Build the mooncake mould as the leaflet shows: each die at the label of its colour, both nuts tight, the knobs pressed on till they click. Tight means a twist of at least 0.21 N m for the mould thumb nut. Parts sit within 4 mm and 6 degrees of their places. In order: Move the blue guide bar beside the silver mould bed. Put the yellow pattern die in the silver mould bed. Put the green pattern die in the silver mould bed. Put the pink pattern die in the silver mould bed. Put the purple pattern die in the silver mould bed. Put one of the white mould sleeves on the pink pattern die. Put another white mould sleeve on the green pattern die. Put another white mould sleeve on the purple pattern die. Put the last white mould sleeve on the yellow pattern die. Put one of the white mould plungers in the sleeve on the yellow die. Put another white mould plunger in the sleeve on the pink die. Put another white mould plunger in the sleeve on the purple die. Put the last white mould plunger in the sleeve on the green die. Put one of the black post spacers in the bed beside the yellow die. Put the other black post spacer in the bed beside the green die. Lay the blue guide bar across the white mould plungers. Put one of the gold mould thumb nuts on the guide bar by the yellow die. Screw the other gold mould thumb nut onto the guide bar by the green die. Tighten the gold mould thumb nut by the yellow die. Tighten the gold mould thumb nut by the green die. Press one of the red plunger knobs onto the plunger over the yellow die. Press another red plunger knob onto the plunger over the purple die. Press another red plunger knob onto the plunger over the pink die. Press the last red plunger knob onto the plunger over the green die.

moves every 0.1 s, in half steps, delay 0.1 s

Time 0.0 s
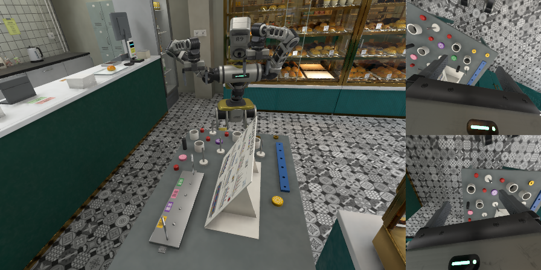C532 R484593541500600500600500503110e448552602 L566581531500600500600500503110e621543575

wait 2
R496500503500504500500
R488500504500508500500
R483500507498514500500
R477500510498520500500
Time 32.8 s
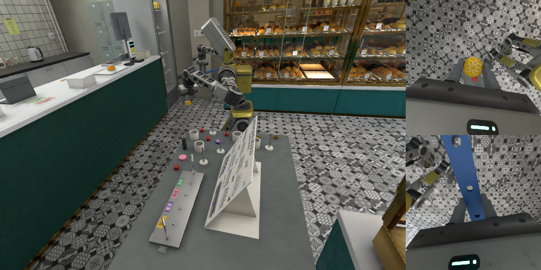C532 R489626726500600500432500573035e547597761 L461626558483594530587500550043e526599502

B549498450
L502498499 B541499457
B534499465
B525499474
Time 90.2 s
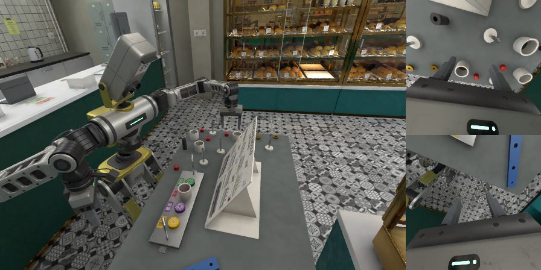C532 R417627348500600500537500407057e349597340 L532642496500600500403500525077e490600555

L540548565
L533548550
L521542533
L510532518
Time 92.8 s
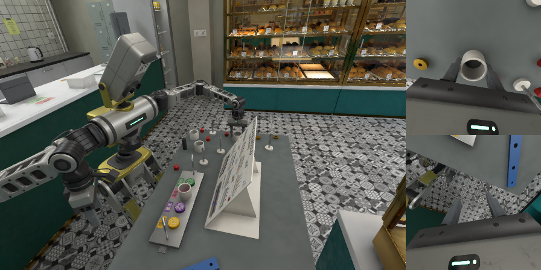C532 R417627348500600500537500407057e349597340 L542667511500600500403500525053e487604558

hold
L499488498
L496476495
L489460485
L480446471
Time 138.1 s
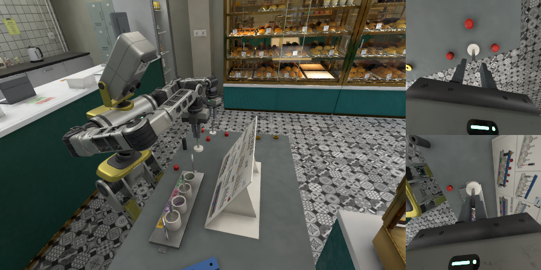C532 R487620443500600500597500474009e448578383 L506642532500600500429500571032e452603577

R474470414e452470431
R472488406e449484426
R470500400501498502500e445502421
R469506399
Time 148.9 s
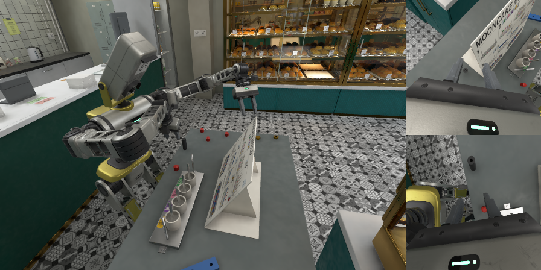C532 R456636469507592538598501480046e446582376 L550610467515580442403500474046e497596548

R530536591510478497500 L503594503
R525538578508482498500 L501594502e487516519
R520536561508486498500 L500592500e488512514
R514530537506492498500 L500582500
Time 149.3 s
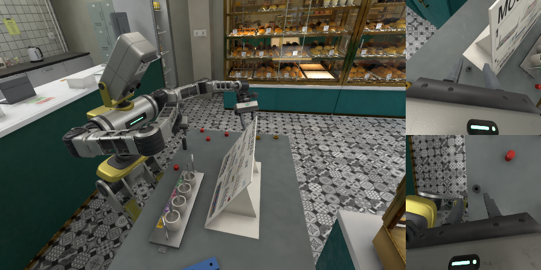C532 R462644488501589545600501496046e453591392 L551631468515580442403500474046e494600552

R511522520504496499500 L500570500
R505512509 L498550501
L498530501
L500514500
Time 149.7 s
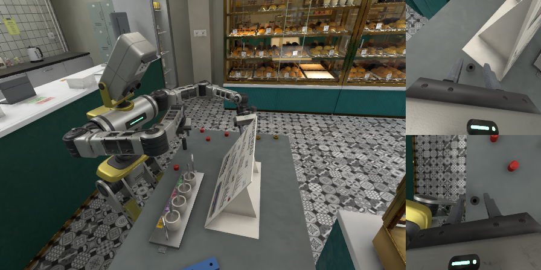C532 R464649494500588548600500500046e454595396 L551647468515580442403500474046e493604553

hold
hold
hold
R500506500
R500514500
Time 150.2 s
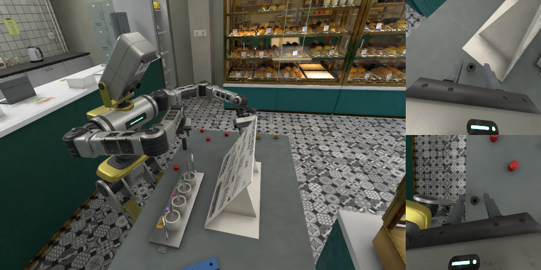C532 R464649494500588548600500500046e454596396 L551649468515580442403500474046e493604552

R500524500
R500532500
R500532500
R500528500
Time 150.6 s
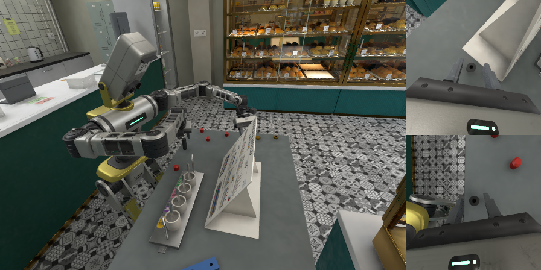C532 R464655494500588548600500500046e454599397 L551649468515580442403500474046e493604552

R500520500
R500512500
hold
hold
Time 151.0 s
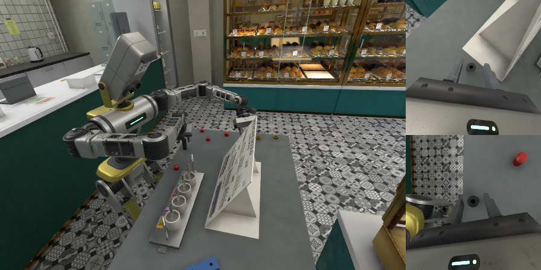C532 R464659494500588548600500500046e455600397 L551648468515580442403500474046e493604552

R500500500500500500463
hold
hold
hold
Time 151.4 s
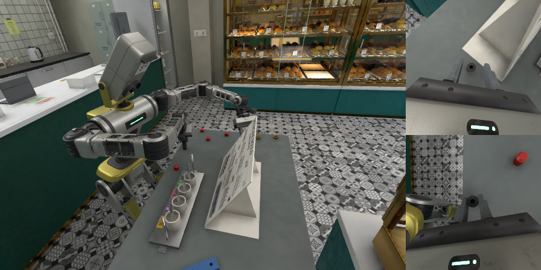C532 R464659494500588548600500500023e455600397 L551648468515580442403500474046e493604552

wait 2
R501490497
R499478492
R499466477e495474478
R500458460500502500500 Le500500500
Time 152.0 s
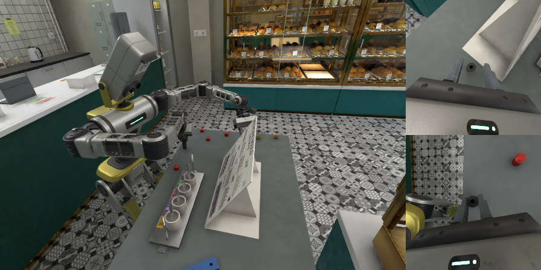C532 R464656492500588548600500500023e454597394 L551649468515580442403500474046e493604552

R500454437
R499454420501504502500
R498458410501504502500
R500460403498504501500
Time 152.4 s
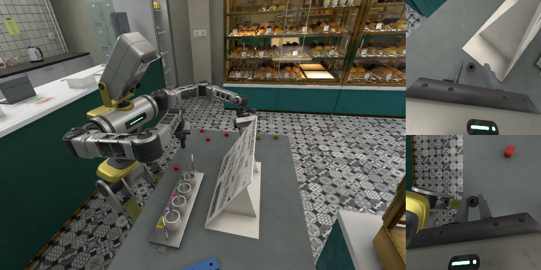C532 R464647480501588548600500498023e451592383 L551648468515580442403500474046e493604552

R499462399498504501500
R500464401500504500500
R499470399500504500500
R498474398499504503500
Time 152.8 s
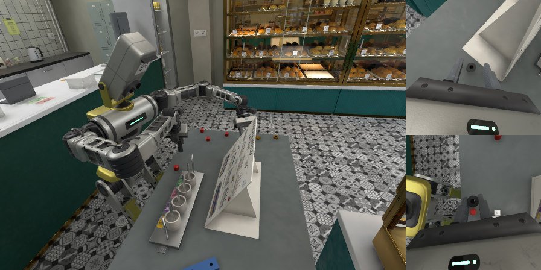C532 R463637456504588548600499494023e436590359 L551648468515580442403500474046e493604552

R500474397499506503500
R500476397
R500476397500504500500
R498476398500506500500
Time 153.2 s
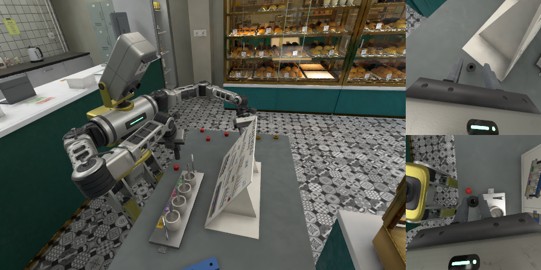C532 R463632436504588548600500490023e424591348 L551648468515580442403500474046e493604552

R498478396
R500478395498504501500
R502476396498506501500
R500476397e439498480
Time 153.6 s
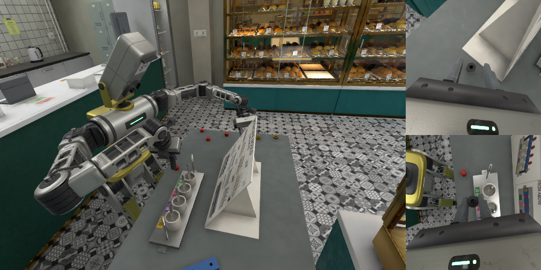C532 R462626410507588547599500486023e403593337 L551648468515580442403500474046e493604552

R500478397500504500500e443494485
R500482397500506500500e450498489
R500486395501506502500
R500490395501504502500
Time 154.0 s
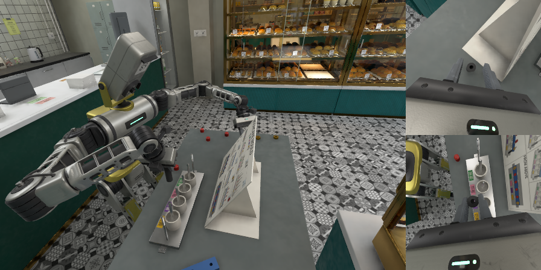C532 R462622390509588547599500483023e394593335 L551648468515580442403500474046e493604552

R500494395498504501500
R501496399497506499500
R501500411
R500504429498504501500
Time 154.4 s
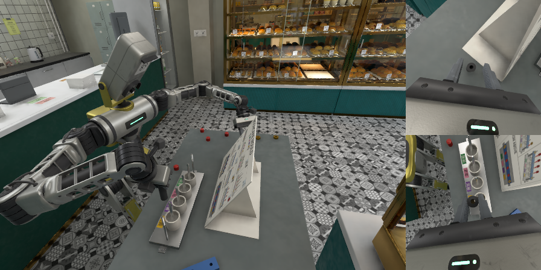C532 R462620367510588547598500479023e388594334 L551648468515580442403500474046e493604552

R500506454
R500506475
R501504489
R501502496
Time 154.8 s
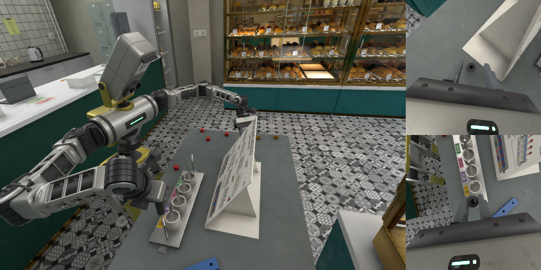C532 R461621355511588546597500477023e387595334 L551648468515580442403500474046e493604552

hold
hold
hold
R501504502 L500508500
R501508502 L500516500
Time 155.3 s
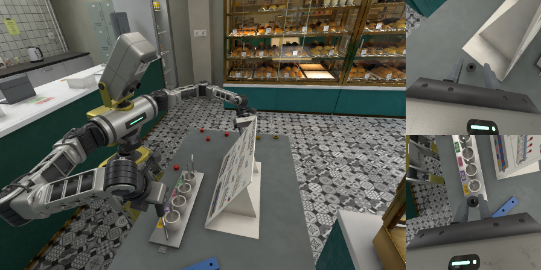C532 R462621355511588546597500477023e387595334 L551649468515580442403500474046e493604552

R502512499 L501524502
R501516497 L501530502
R499516498 L500532500
R500514500 L500530500
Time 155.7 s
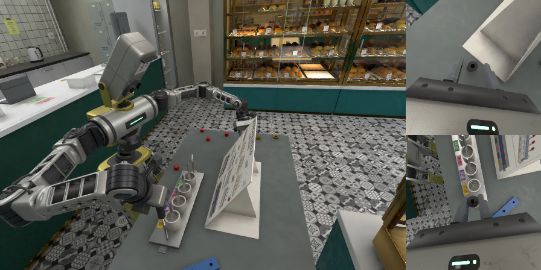C532 R462624355511588546597500478023e387596334 L551654469515580442403500474046e493605552

R500510500 L500520500
R500508500 L500512500
R500506500
R500504500
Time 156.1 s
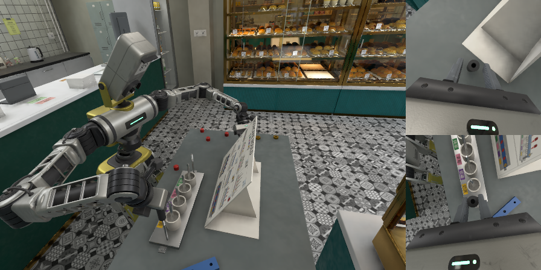C532 R462627355511588546597500477023e386597333 L551658468515580442403500474046e493606552

hold
hold
L500500500500498500463
hold
hold
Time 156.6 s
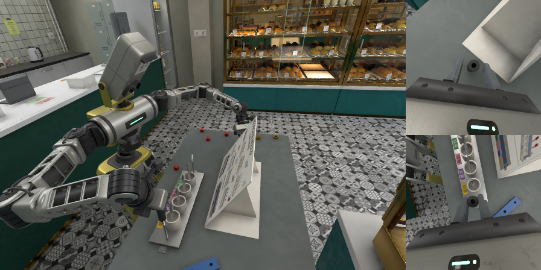C532 R462627355511588546597500477023e386597333 L551658468516580442404500473028e493606552

hold
hold
hold
R500510500
R500520500
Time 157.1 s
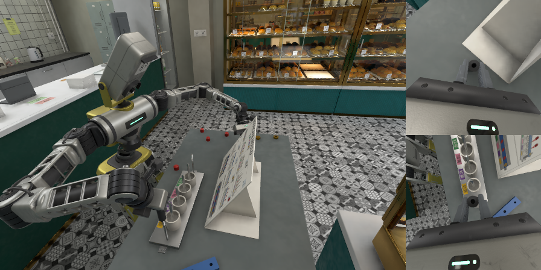C532 R462628355511588546597500477023e386597333 L551658468516580442404500473022e493606552

R500534500
R500546500
R499552498e491512497
R499552498e496510499
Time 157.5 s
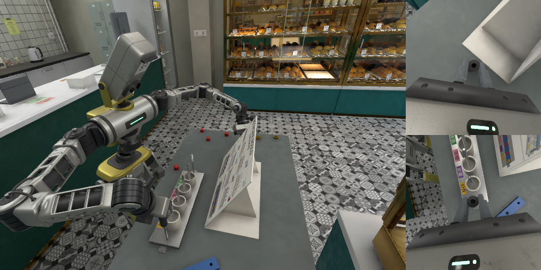C532 R462637354511588546597500477023e385600333 L551658468516580442404500473022e493606552

R500552500e494512500
R500552500
R500550500
R500548500
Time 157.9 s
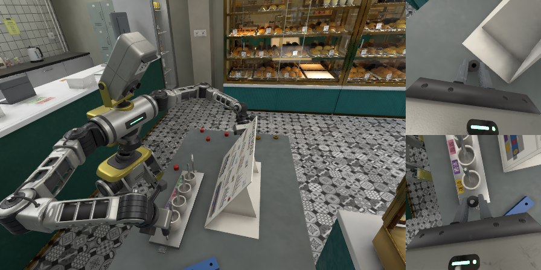C532 R462647355511588546597500477023e384602333 L551658468516580442404500473022e493606552

R500538500
R500528500
R500518500
R500508500
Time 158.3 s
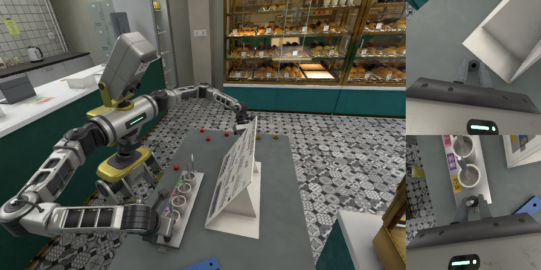C532 R462655355511588546597500477023e384605333 L551658468516580442404500473022e493606552

R500502500
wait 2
R500502500500500500514 L498488501
R500500500500500500535 L496476501500502500500
R500492500 L487456504
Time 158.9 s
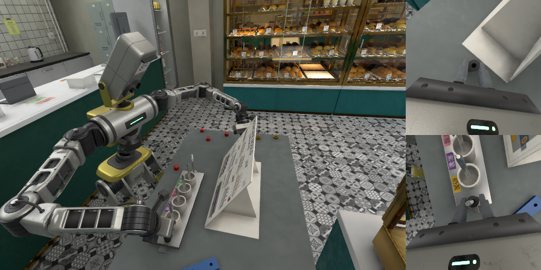C532 R462655354511588546597500477043e384605333 L551657469516580442404500474022e493606552

R500476500 L473442507498504501500
R500454500 L456430512500508500500
R499438498500502500500 L440430515500510500500
R500428494498506501500 L426438520500510500500
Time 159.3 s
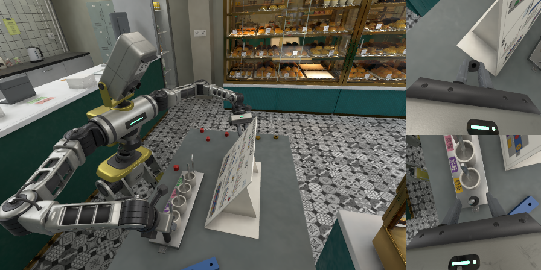C532 R462646354511588546597500477058e384603333 L541642471513580441402500479022e487602558

R500426487494512502500 L415450523500512500500
R501444477490518503500 L406462526501514502500
R500466468489524504500 L401472526499516503500
R501494464487528506500 L404474514498516501500
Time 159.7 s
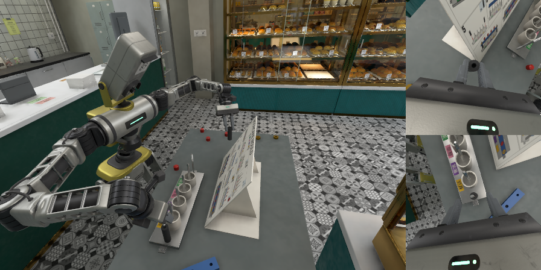C532 R462635350514590540594500467058e383599333 L524633476508580440401500487022e479599565

R502516460485532507500 L408476502500516500500
R501530458485532507500 L419476478501516502500
R500536460486532509500e492498501 L428476454501516502500
R500540460487532511500e498496501 L439476429501516502500
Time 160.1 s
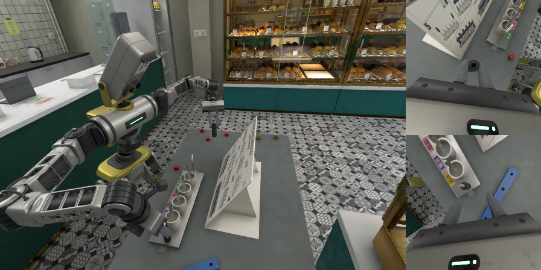C532 R462639341517595525582500442058e381598333 L503627473500580440400500500022e472598569

R500540460488532508500 L447476414498516501500
R498540461489532510500 L449478409498516501500
R497540459489532512500 L449478409500514500500e583492425
R498540461489530512500 L449482409500514500500e579484413
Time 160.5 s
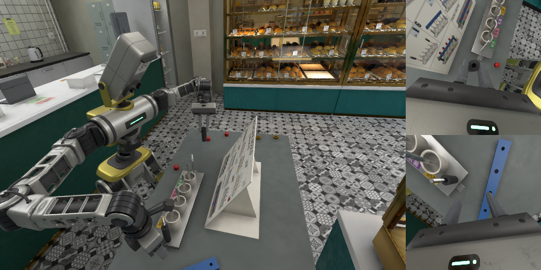C532 R461648332514598512565501424058e382598333 L491622453493580440401500512022e490598555

R496540461489530512500 L450486411498514501500e570486410
R496542461490532514500 L456492422498512501500e556492419
R496540463492532513500 L465496438498510501500e538488431
R496540470494526513500 L476502459500508500500e524494452
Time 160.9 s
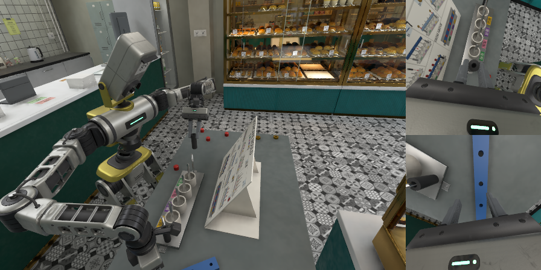C532 R461656324506600504547500412058e385600333 L482620438488580441402500520022e501596540

R496538476495520510500 L486504477
R497530484496514506500 L495504491
R499520490497508503500
R501510496
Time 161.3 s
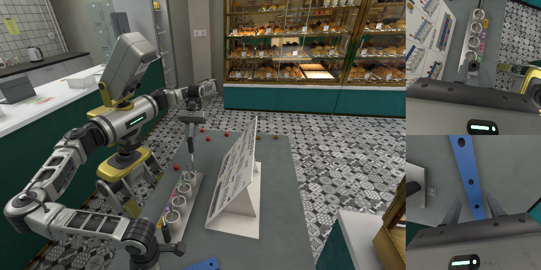C532 R460664319500600500534500406058e390602334 L480621433486580441403500522022e505595533

hold
hold
hold
R500506500 L500502500
R500514500 L502506499
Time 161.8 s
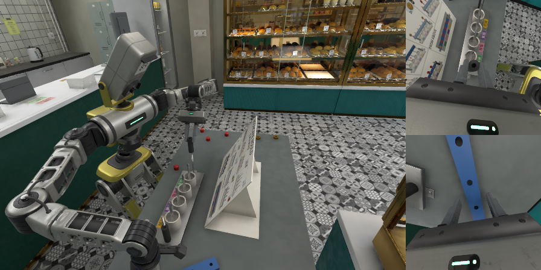C532 R460665319500600500534500406058e390603334 L480621433486580441403500523022e505595533

R499526498 L502512499
R499530498 L502516499
R500524500 L502516499
R500514500 L500514500
